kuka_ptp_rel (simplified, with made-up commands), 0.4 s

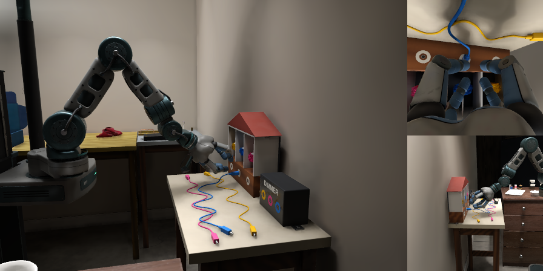R joints 49 -66 27 125 -8 -28 -54, 667 61 86, 76 34 -55, 6 81 58, 36, tips 0 -28 157, 27 0 157, 0 27 157, -28 0 157. Torso joints 536. Base. Camera 515 -1008 371, 7 98 -17, 100 -7 0

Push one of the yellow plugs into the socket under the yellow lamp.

PTP_REL {A1 4.29, A2 3.94, A3 3.64, A4 -9.01, A5 -17.88, A6 14.43, A7 -17.82}
